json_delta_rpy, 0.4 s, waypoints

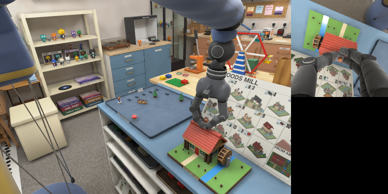R 504 -784 158, -5 8 -100, -9 99 9, 9, tips 0 -17 176, 15 9 175, -15 20 179. Camera -47 -1036 544, 63 64 -43, 69 -72 -7

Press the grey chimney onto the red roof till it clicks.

{"arm": {"position": {"x": -0.3, "y": 1.5, "z": -4.9}, "rotation": {"roll": -0.1, "pitch": 0.0, "yaw": 0.0}, "grip": 0.00, "thumb": {"thumb_x": 0.0, "thumb_y": 11.8, "thumb_z": -5.0}, "index": {"index_x": 0.0, "index_y": -2.4, "index_z": -1.0}, "middle": {"middle_x": 0.0, "middle_y": -17.2, "middle_z": -6.1}}}
